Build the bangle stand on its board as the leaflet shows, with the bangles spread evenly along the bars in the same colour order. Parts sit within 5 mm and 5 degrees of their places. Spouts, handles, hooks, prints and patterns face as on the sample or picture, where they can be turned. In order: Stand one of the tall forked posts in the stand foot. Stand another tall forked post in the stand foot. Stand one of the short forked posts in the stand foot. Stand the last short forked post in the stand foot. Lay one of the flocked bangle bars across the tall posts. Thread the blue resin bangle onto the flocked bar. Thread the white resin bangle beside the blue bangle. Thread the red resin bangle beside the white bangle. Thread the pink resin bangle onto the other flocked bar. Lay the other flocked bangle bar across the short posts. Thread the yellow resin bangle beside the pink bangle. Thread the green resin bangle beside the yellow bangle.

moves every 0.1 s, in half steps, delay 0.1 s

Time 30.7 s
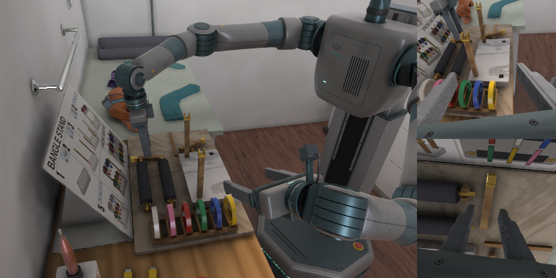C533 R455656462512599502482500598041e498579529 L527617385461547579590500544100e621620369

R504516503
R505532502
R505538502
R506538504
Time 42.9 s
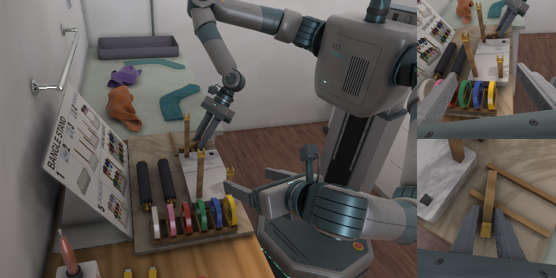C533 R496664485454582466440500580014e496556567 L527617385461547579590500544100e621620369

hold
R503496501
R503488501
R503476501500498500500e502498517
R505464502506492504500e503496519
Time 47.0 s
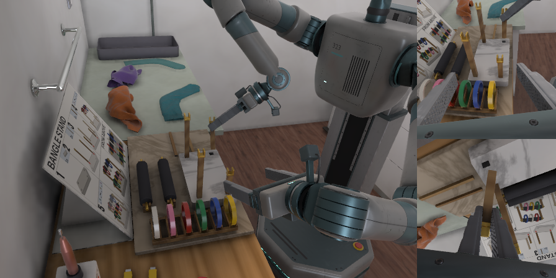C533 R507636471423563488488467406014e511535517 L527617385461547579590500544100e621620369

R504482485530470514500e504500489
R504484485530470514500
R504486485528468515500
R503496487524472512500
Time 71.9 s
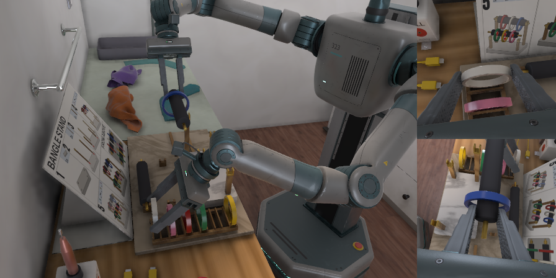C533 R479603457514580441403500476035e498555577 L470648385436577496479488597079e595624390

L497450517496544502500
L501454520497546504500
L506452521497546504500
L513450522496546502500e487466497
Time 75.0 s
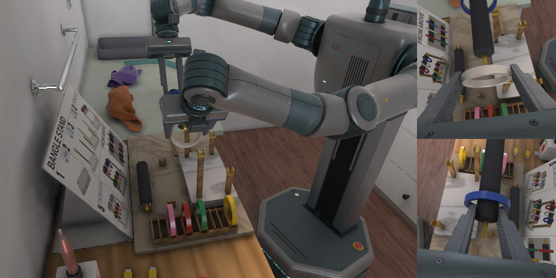C533 R479603457514580441403500476035e498555577 L490602409485578561597500524079e578576394

hold
L504498512
L500498527
L494498555
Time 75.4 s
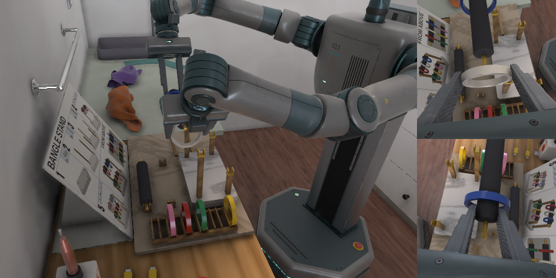C533 R479603457514580441403500476035e498555577 L490602410485578561597500524079e578577394

L486500579
L482502601e473532540
L478504612503500501500e470532547
L479506609
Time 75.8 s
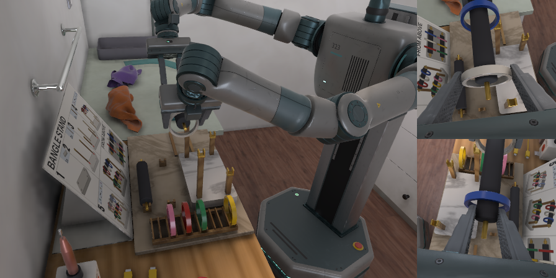C533 R479603457514580441403500476035e498555577 L487603424485578561597500524079e576581397

L482506594
L489508566
L496510540
L500508518
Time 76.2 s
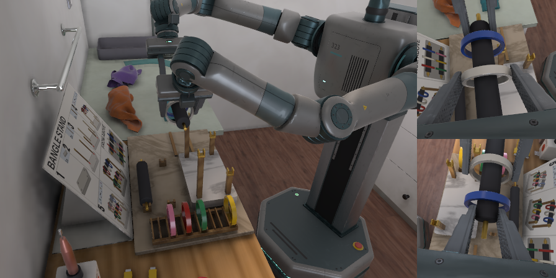C533 R479603457514580441403500476035e498555577 L483604440485577561597500524079e572586404

hold
hold
hold
hold
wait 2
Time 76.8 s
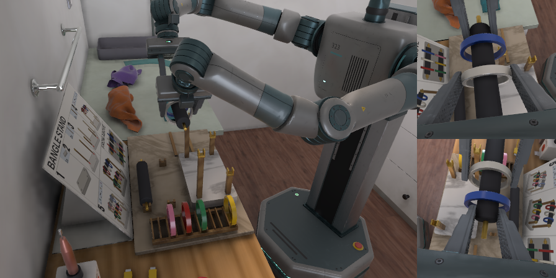C533 R479603457514580441403500476035e498555577 L483605441485577562597500524079e572587404

hold
hold
L504496498500500500519
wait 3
L505494497
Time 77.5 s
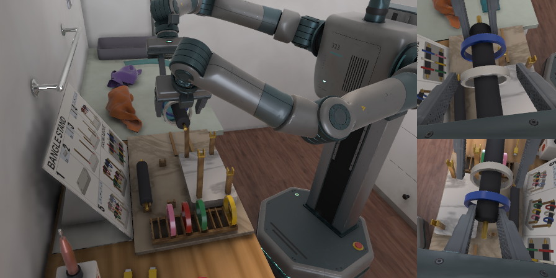C533 R479603457514580441403500476035e498555577 L483605441485577562597500524098e572587405

L507486492
L510472479500498500500
L512456467500494500500
L515444459500484500500
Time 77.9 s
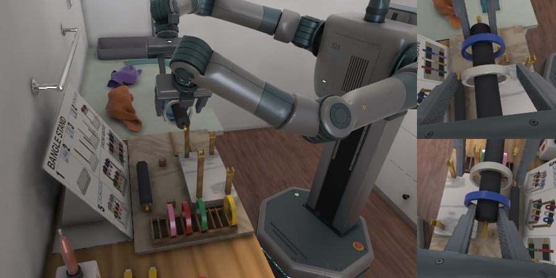C533 R479603457514580441403500476035e498555577 L483603440485577562597500524098e572586404

L520440459502472499500
L522444460504464498500
L523450461504458498500
L524460459504458498500
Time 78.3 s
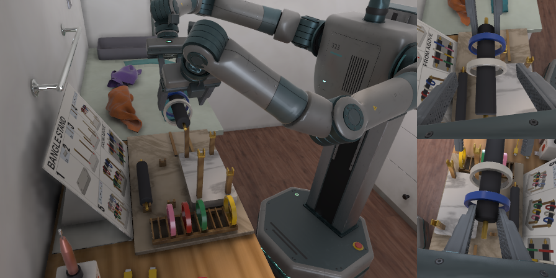C533 R479603457514580441403500476035e498555577 L486594433476577559593499538098e576584397

L526476458504456498500
L531498451504456498500e542544454
L536524442504456496500
L540548433504458496500
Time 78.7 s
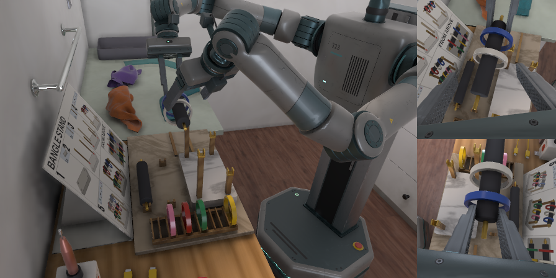C533 R479603457514580441403500476035e498555577 L490589425462577552579498561098e583589388

L546572427503458496500
L549586424504456498500
L553592422504456498500
L552592420504456498500e586586466
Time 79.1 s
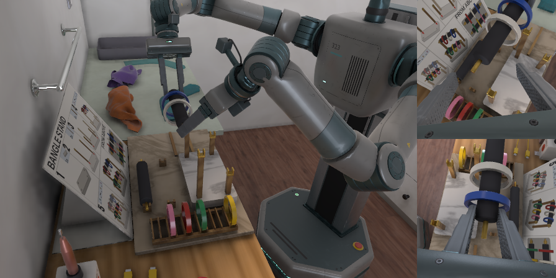C533 R479603457514580441403500476035e498555577 L497600412451576541559495580098e596602379

L552592420504458498500e585582473
L551592423503458496500
L548590427503458496500
L537584436503456496500
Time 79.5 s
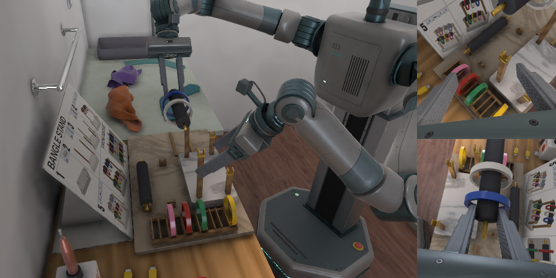C533 R479603457514580441403500476035e498555577 L505617398442576529536492593098e612617373

L520576452504456498500
L502566472504456498500
L484556490503456496500
L470548504503456496500
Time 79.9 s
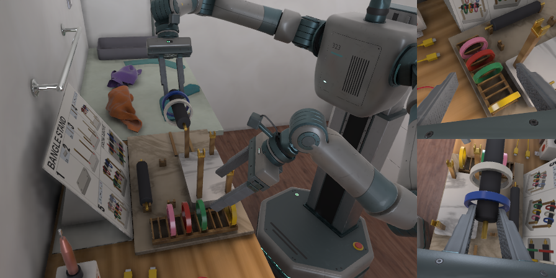C533 R479603457514580442403500476035e498555577 L510632389437577514509490599098e623627372

L462544513501456497500
L458544514501462497500
L456546511502470499500
L462542505502480499503
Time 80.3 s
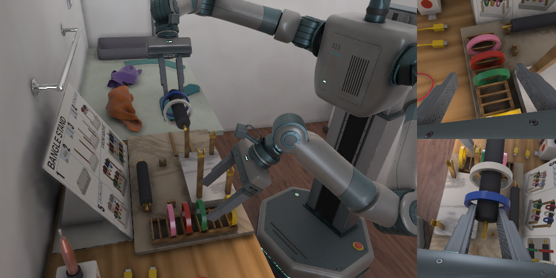C533 R479603457514580442403500476035e498555577 L503640390437578498483488598098e617632378

L471536501
L482522500
Le493508513
hold
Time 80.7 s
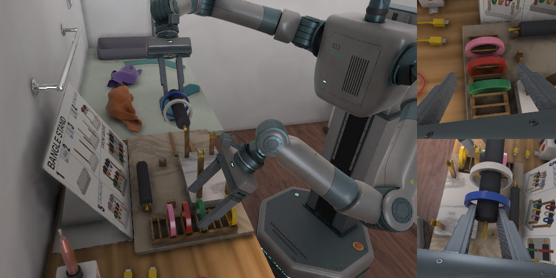C533 R479603457514580441403500476035e498555577 L497647390438578493474488596101e613634382

hold
hold
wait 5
L500498500
hold
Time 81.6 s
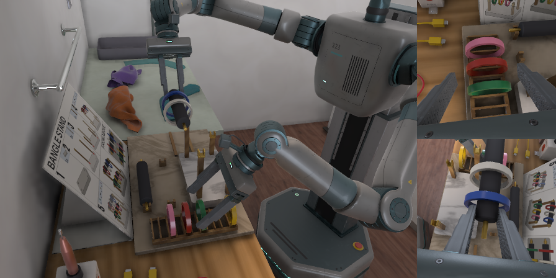C533 R479603457514580441403500476035e498555577 L497648390438578494474488596101e613635383

hold
hold
L500502500498500501500
L496508500496500500492
L487520500493500499500
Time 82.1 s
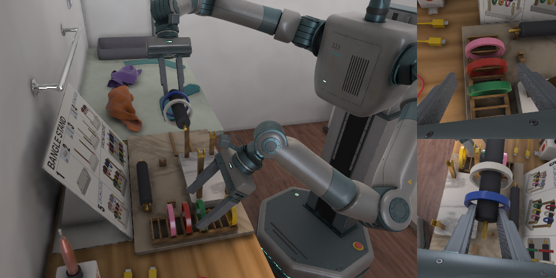C533 R479603457514580441403500476035e498555577 L496648390438578493474488596101e613635384

L479528497492500497500
L474534497493500499500
L475534495
L479528497
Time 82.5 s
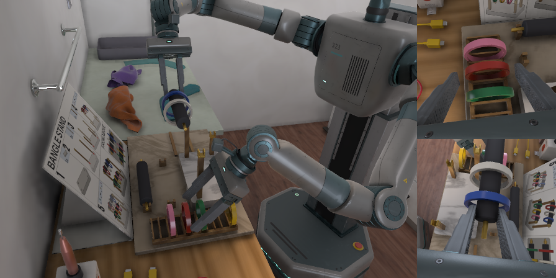C533 R479603457514580441403500476035e498555577 L493653390439579490474492596093e611636385

L486518498
L493510499
hold
hold
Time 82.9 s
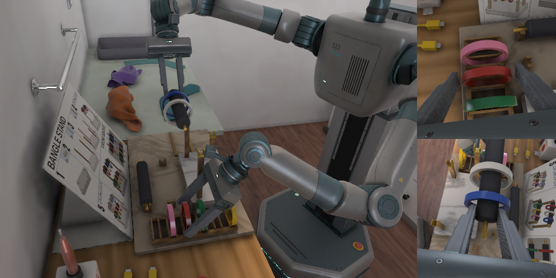C533 R479603457514580441403500476035e498555577 L489657389439578489474493596093e609636387

L504498498500500500460
L504496498500500500460
L502496499500500500460
L503496501500500500490
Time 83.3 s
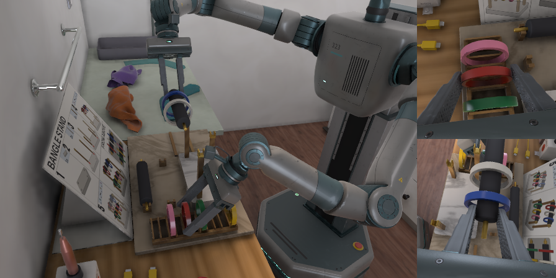C533 R479603457514580441403500476035e498555577 L489657389439578489474493596079e609637387

L503496501500500500490
L503486501500500500490
L502472499
L504448498500504500500
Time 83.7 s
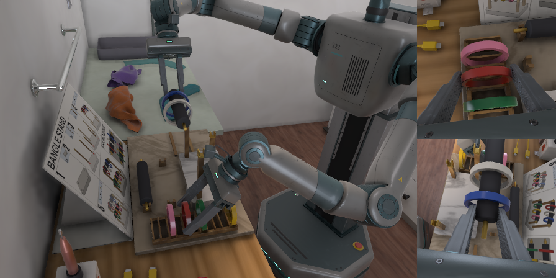C533 R479603457514580441403500476035e498555577 L489656389439578489474493596079e609636387

L505430497500510500500
L507424492498522501500
L510428488497534499500
L512436485497544499500
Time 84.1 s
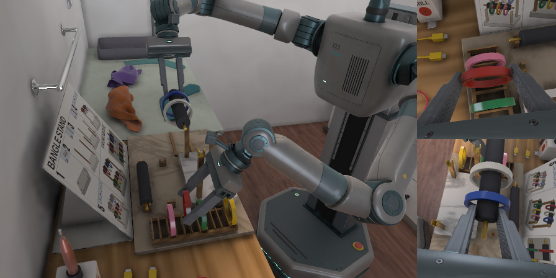C533 R479603457514580441403500476035e498555577 L490645388438578494482494598079e608631384

L513438487497548499500
L512440492498548501500
L508442498498546501500
L505442506498546501500e478456491
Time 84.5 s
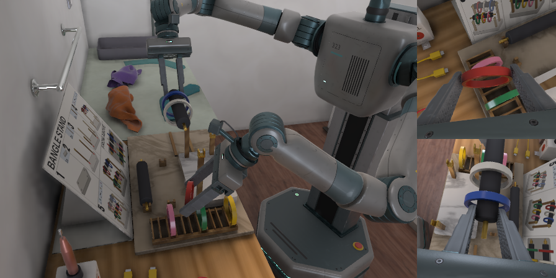C533 R479603457514580441403500476035e498555577 L492635386439579510511496599079e608622378

L503442514497546499500
L501444524497546499500
L500444531496546500500
L499444534496546500500
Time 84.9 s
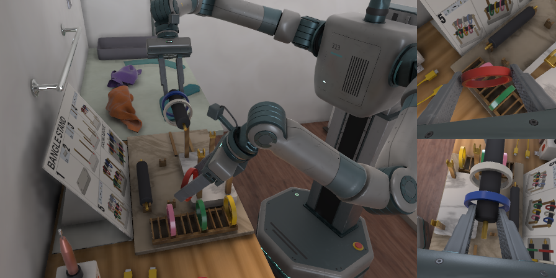C533 R479603457514580441403500476035e498555577 L492625389445579526539497592079e604613376

L498444537497546499500
L498444537497546499500
L497446535497546499500
L499450534496546502500
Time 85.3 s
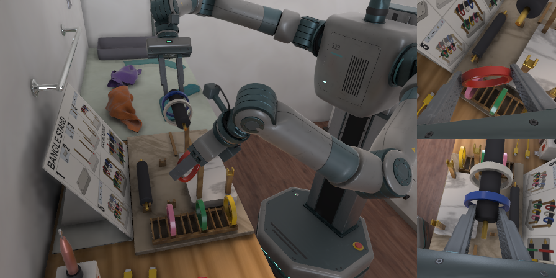C533 R479603457514580442403500476035e498555577 L491615395454580539563498577079e597603378

L502454530497546499500
L503460528496546500500
L504462525497546499500
L507468523496546500500
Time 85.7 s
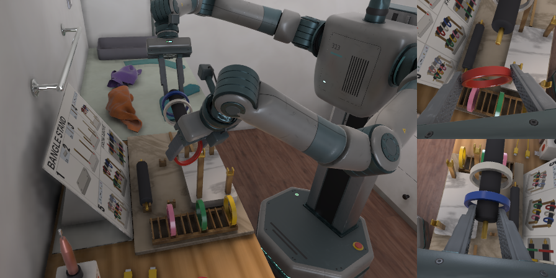C533 R479603457514580442403500476035e498555577 L490608401467581549583499556079e589592382

L507472523496544500500
L507476523496542500500
L505478527497536499500
L502484530497524499500
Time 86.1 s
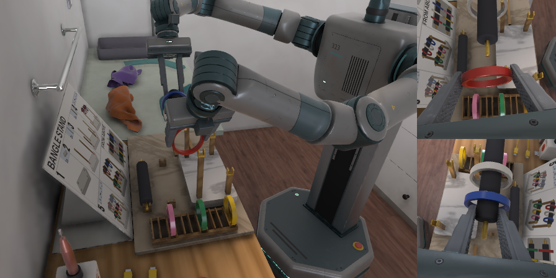C533 R479603457514580442403500476035e498555577 L491603405482582554595500532079e581579390

L501490529498512501500
L503496519
hold
hold
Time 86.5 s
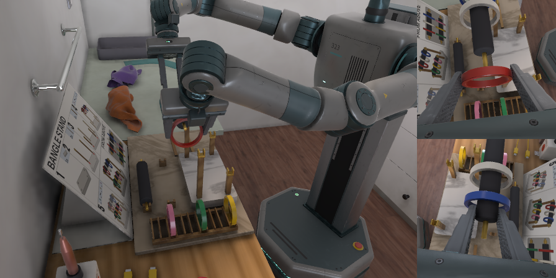C533 R479603457514580441403500476035e498555577 L490602409486583555597500524079e577574395

hold
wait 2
L505498502500502500500
L504500507503502501500
L502500517504500500500
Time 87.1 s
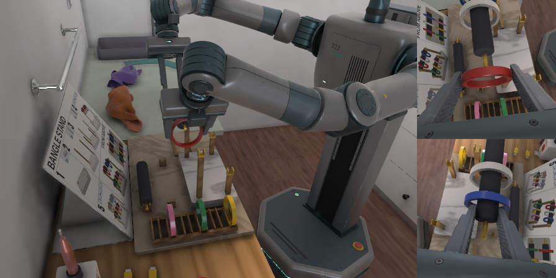C533 R479603457514580441403500476035e498555577 L490602409486582555597500524079e577574395

L498502537507498501500
L492504560508498503500
L488508578508498503500
L485510586
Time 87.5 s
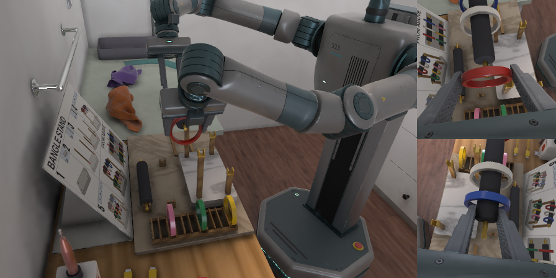C533 R479603457514580441403500476035e498555577 L489603414486580558597500524079e577577396

L488512573505500502500e480532530
L494514550503500501500e487524522
L499512525e492516515
L503506510
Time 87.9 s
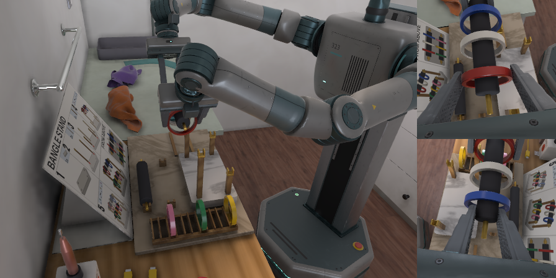C533 R479603457514580441403500476035e498555577 L486605428485579560597500524079e575584399

hold
hold
hold
hold
hold
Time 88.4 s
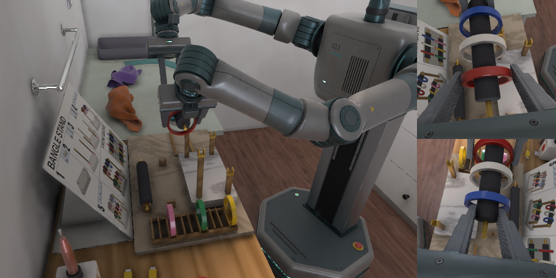C533 R479603457514580441403500476035e498555577 L486606429485579560597500525079e575585400

L506498499
hold
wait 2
L504498500500500500519
hold
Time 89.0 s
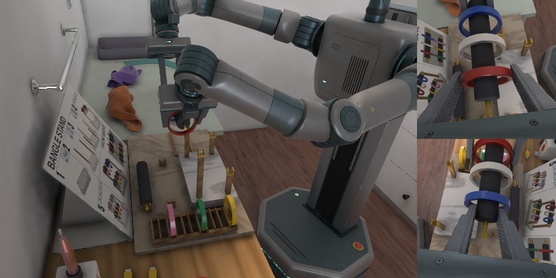C533 R479603457514580441403500476035e498555577 L486606429485579560597500525079e575585399

hold
hold
L505496497
L505490493
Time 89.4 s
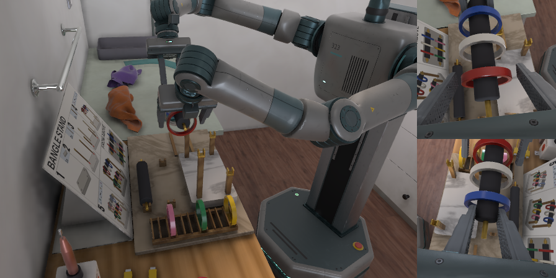C533 R479603457514580442403500476035e498555577 L486606429485579560597500525098e575585399

L508480485
L511468472500496500500
L513460460500490500500
L513462451503478501500
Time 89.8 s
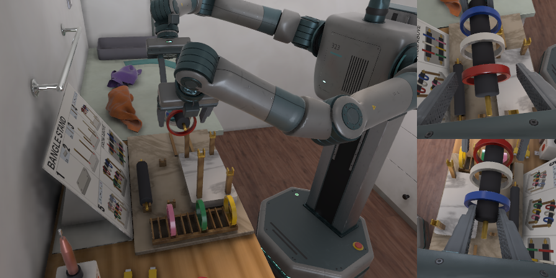C533 R479603457514580442403500476035e498555577 L486603426485579560597500525098e575583399

R506498499 L512472445503468501500
R513504498 L511484443504460500500
R522514495 L510492444504458498500
R534530492 L510504444504458498500
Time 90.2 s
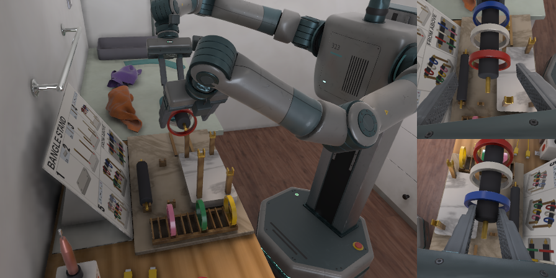C533 R479603457514580442403500476035e498555577 L488598417475578557591499541098e580584391

R544542489 L510512444504458498500
R551548490 L510528444504456498500
R547546492499498498500e496512496 L510538444504456500500e542560468
R533540495e496512493 L511552443504456500500
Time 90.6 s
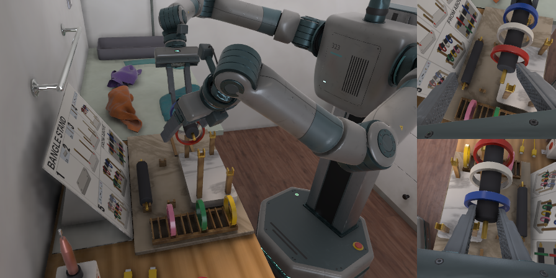C533 R486611455514580442403500476035e497557577 L489600407461577550577497564098e588591383

R517532498e496512493 L511560443504458500500
R507520501e496512493 L511566441504458498500
R504508500498500501500e497510495 L511568441504458498500
Re498508496 L512566445504456498500
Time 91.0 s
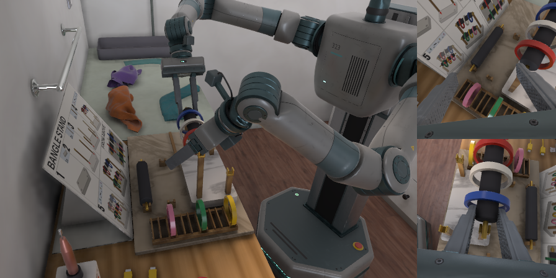C533 R490617454515580442403501476035e497558577 L490611397449576540557495582098e597603378

L511564450504456498500
L509560460504456498500
L507558470504458498500
L507556483504458498500
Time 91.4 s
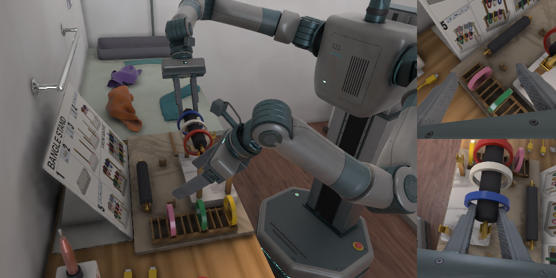C533 R490617454515580441403500476035e497559577 L492623387441576527533492594098e605613375

L504552494504458498500
L502550504502456499500
L501548511502456499500
L502548517502456499500
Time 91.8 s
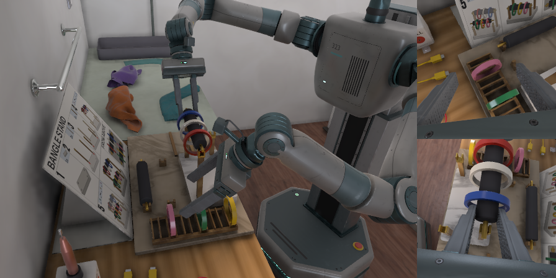C533 R490617454515580441403500476035e497559577 L492633385437577512507490599098e610621376

L500548518504458498500
L492548515504466500500
L482548509503476501503
L479542504500486500500
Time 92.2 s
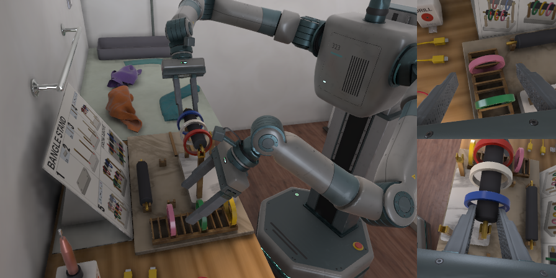C533 R490617454515580441403500476035e497559577 L491641388436577497482488598098e610628380

R503496501 L483530502500494500500
L491514500
hold
hold
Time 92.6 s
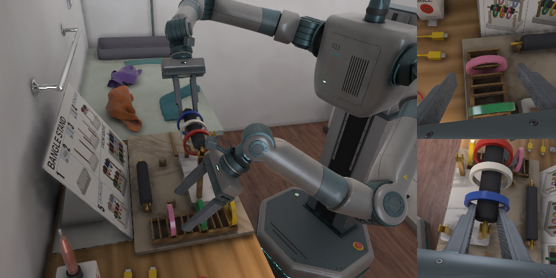C533 R490618454515580441403500476035e497559577 L488648388437577494476488596101e608631384

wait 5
L500496500
hold
hold
hold
